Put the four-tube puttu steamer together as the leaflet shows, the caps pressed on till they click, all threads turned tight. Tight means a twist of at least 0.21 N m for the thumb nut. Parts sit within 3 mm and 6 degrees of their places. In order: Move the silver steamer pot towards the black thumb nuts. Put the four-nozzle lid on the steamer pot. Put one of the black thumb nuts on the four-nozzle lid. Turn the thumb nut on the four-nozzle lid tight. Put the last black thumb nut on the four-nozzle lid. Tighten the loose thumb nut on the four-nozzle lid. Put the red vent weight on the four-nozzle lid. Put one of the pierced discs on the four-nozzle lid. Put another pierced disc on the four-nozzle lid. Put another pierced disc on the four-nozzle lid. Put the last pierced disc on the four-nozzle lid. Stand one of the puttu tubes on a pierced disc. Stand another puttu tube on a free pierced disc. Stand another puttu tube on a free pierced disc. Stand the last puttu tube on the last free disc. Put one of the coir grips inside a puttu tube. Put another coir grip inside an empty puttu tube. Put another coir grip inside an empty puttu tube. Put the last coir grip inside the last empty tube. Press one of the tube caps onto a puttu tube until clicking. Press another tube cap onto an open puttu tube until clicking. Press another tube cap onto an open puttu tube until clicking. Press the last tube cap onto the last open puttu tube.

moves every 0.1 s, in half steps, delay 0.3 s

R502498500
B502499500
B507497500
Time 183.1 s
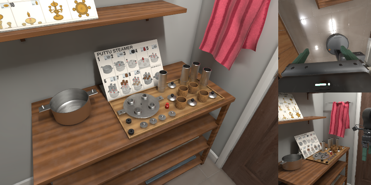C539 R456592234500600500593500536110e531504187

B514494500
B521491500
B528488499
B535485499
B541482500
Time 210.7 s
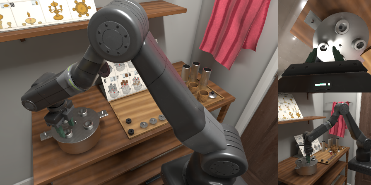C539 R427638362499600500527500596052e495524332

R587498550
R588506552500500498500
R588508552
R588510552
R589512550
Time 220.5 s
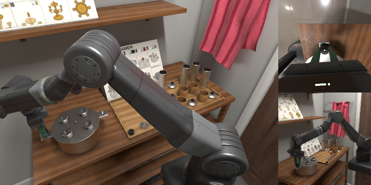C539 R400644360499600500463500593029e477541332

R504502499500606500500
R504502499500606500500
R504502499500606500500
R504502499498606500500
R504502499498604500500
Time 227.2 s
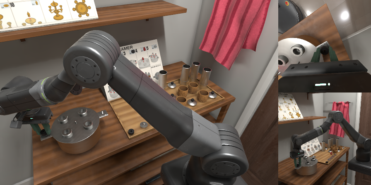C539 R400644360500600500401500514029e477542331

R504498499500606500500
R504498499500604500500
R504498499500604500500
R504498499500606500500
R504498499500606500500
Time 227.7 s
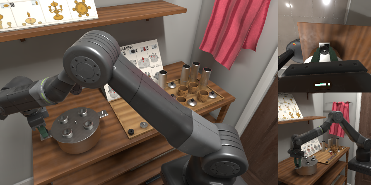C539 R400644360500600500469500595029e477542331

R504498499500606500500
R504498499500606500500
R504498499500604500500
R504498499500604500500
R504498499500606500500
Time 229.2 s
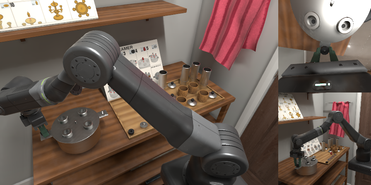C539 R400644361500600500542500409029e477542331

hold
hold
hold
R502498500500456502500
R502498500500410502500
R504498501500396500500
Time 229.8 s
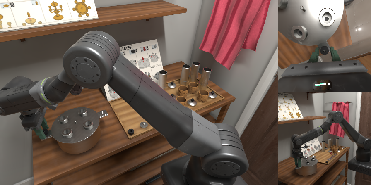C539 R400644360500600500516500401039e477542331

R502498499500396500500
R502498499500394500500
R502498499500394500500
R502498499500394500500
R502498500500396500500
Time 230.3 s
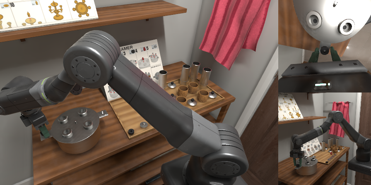C539 R400644360500600500589500455039e477542332

R502498500500396500500
R502498499500394500500
R502498499500394502500
R502498499500394502500
R504498501502396500500
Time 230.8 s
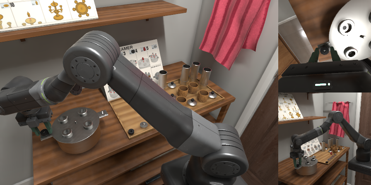C539 R400644361500600500591500542039e477542332

R502498500502396500500
R502498499500394500500
R502498499500394500500
R502498499500394500500
R502498499500396500500
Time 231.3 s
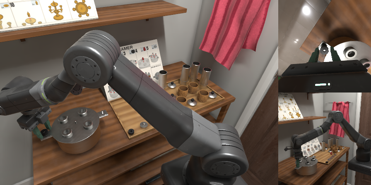C539 R400644361500600500512500599039e477542332

R502498500500396500500
R502498500502394500500
R502498499502394500500
R502498499500394500500
R502498500500396500500
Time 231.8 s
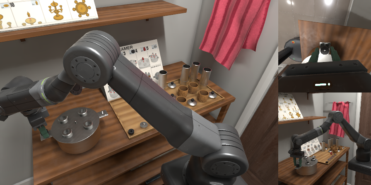C539 R400644361500600500423500563039e477542332

R502498500500396500500
R502498499500394500500
R502498499500394500500
R504498499500394502500
R502498499500402502500
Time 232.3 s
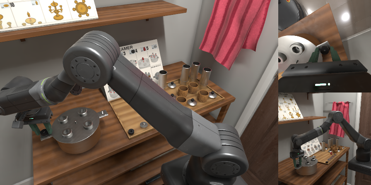C539 R400644361500600500409500459039e477542331

R502498500500440500500
R502498500500480500500
hold
R502498499500500500476
hold
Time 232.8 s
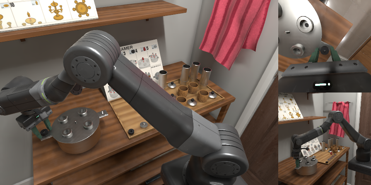C539 R400645361500600500455500411039e477542332

hold
hold
hold
hold
R502498499500508500500
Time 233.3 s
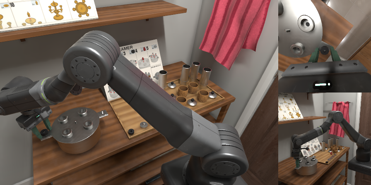C539 R400645360500600500455500411029e477542332

R502498499500546500500
R502498499500586500500
R502498499500602500500
R504498499500604500500
R504498501500604500500
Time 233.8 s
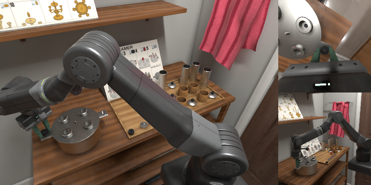C539 R400645360500600500435500424028e477542332

R504498501500606500500
R502498499500606500500
R502498499500606500500
R502498499500606500500
R504498499500606500500
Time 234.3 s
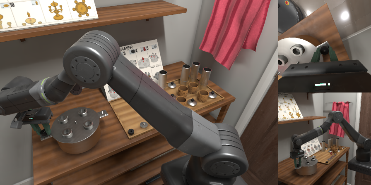C539 R400645360500600500401500514028e477542331

R504498499500604500500
R504498499500604500500
R504498499500606500500
R504498499500606500500
R504498499500606500500
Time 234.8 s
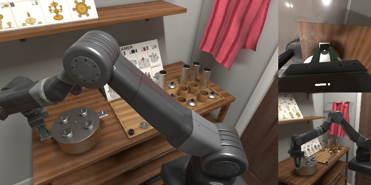C539 R400645360500600500459500591028e477542331

R504498499500606500500
R504498499500606500500
R504498499500606500500
R504498499500604500500
R502498499500604500500
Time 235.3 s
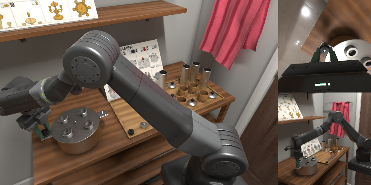C539 R400645360500600500556500583028e477542331

R502498499500606500500
R502498499500606500500
R504498499500606500500
R504498499500606500500
R504498499500606500500
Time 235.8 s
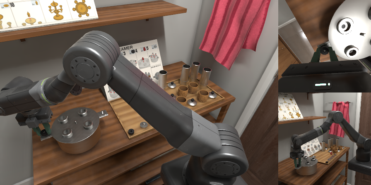C539 R400645360500600500600500497028e477542331

R502498499500604500500
R502498499500604500500
R502498499500598500510
R502498499500562500500
hold
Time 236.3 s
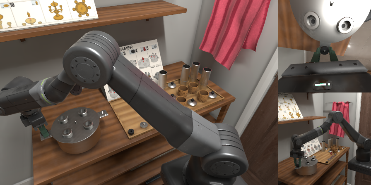C539 R400645360500600500551500414028e477542331

hold
hold
hold
hold
hold
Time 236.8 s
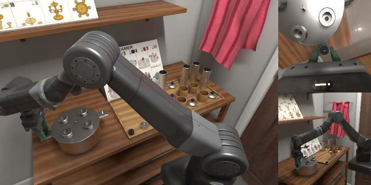C539 R400645360500600500516500401038e477542331

R504498501500456502500
R504498501500412502500
R502498500500396500500
R500498498500394500500
R502498499500394500500
R504498499500394500500
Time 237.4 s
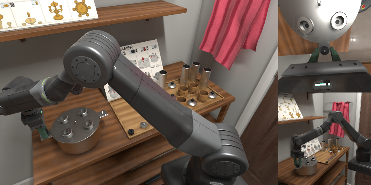C539 R400645361500600500564500423038e477542332

R502498499500396500500
R502498500500396500500
R502498500500394500500
R502498499500394502500
R502498499500394502500
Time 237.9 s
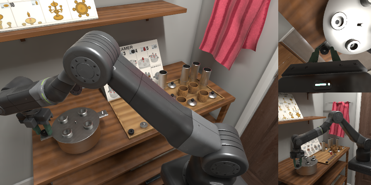C539 R400645361500600500597500523038e477542332

R502498500502396500500
R502498500502396500500
R502498499500394500500
R502498499500394500500
R502498499500394500500
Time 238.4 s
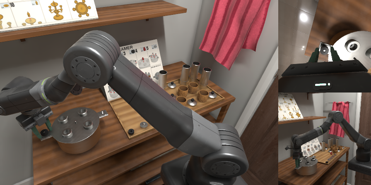C539 R400645361500600500542500591038e477542332

R502498499500396500500
R502498500500396500500
R502498500502394500500
R502498499502394500500
R502498499500394500500
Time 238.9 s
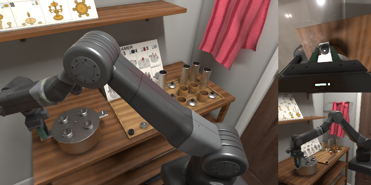C539 R400645361500600500437500578038e477542332

R502498499500396500500
R502498500500396500500
R502498499500394500500
R504498499500394500500
R504498499500394502500
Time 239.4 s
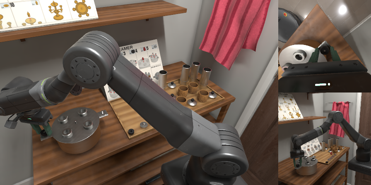C539 R400645360500600500400500498038e477542331

R502498500500396502500
R502498500500402500500
R502498499500440500500
R502498499500480500500
hold
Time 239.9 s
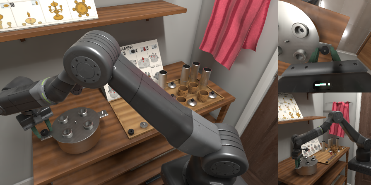C539 R400645361500600500452500412038e477542332

R502498500500500500476
hold
hold
R502498499
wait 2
R502498499502508500500
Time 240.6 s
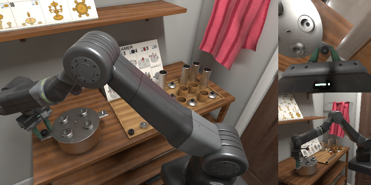C539 R400645361500600500455500411030e477542332

R502498499500546500500
R502498499500584500500
R502498499500602500500
R502498500500604500500
R502498500500604500500
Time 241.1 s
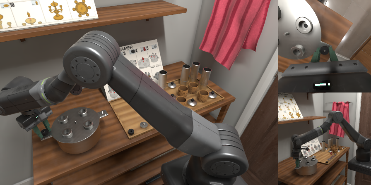C539 R400645360500600500428500431028e477542332

R502498500500606500500
R502498499500606500500
R504498499500606500500
R504498499500606500500
R504498499500606500500
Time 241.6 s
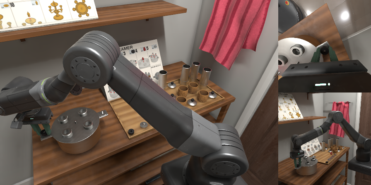C539 R400645360500600500403500524028e477542332

R504498499500606500500
R504498499500606500500
R504498499500604500500
R504498499500604500500
R504498499500606500500
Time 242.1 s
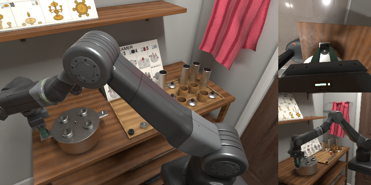C539 R400645360500600500469500595028e477542331

R504498499500606500500
R504498499500606500500
R504498499500606500500
R504498499500606500500
R504498499500604500500
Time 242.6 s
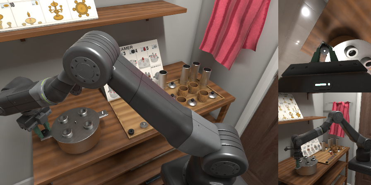C539 R400645361500600500564500577028e477542331

R504498499500604500500
R502498499500606500500
R502498499500606500500
R502498499500606500500
R502498499500606500500
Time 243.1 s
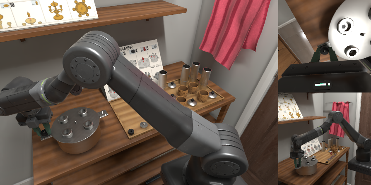C539 R400645361500600500600500497028e477542332

R502498499500606500500
R502498499500606500500
R502498499500598500510
R502498499500560500500
R502498499500520500500
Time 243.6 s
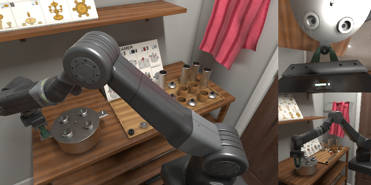C539 R400645361500600500541500409028e477542332

hold
hold
hold
hold
hold
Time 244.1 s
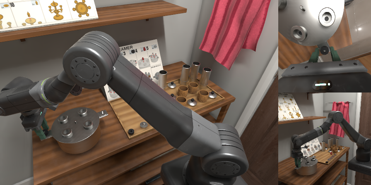C539 R400645360500600500516500401038e477542331

R502498500500456502500
R502498500500410502500
R504498499500396500500
R504498499500396500500
R502498499500394500500
R502498500500394500500
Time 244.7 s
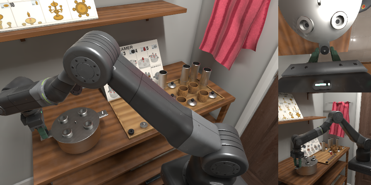C539 R400645360500600500571500430038e477542332

R502498500500394500500
R502498499500394500500
R502498499500396500500
R502498499500396500500
R502498500500394502500
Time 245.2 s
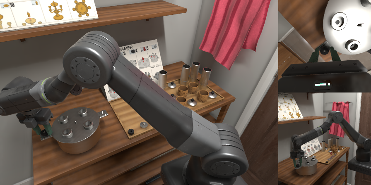C539 R400645360500600500597500523038e477542332

R502498500500394502500
R502498499502396500500
R502498499502396500500
R502498499500394500500
R502498500500394500500
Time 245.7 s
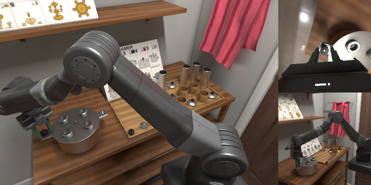C539 R400645360500600500532500595038e477542332

R502498500500394500500
R502498499500394500500
R502498499500396500500
R502498499502396500500
R502498500502394500500
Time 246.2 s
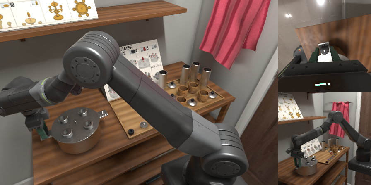C539 R400645360500600500437500577038e477542332

R502498499500394500500
R502498499500396500500
R502498500500396500500
R502498500500394500500
R502498499500394502500
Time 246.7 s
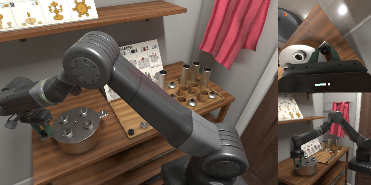C539 R400645360500600500400500498038e477542331

R502498499500394502500
R504498499500402500500
R504498501500440500500
R502498500500480500500
hold
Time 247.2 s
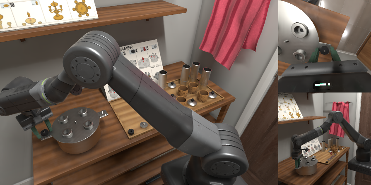C539 R400645360500600500447500415038e477542332

R502498499500500500477
R502498499
hold
hold
hold
hold
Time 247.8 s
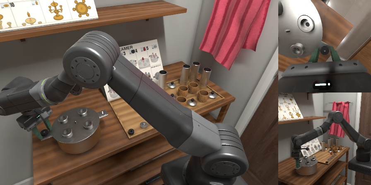C539 R400645360500600500455500411029e477542332

R502498499500508500500
R502498499500544500500
R502498499500584500500
R502498499500600500500
R502498500500604500500
